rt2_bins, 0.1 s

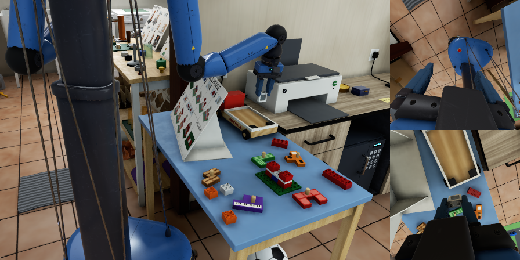R 290 -510 220, 16 6 -99, 38 -92 0, 31. L 224 218 248, 0 0 -100, 0 -100 0, 94. Base. Camera -897 -444 631, 88 15 -45, 18 -98 3

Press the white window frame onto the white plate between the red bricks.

0 128 128 128 128 128 128 255 128 128 128 128 128 128 0 126 142 118
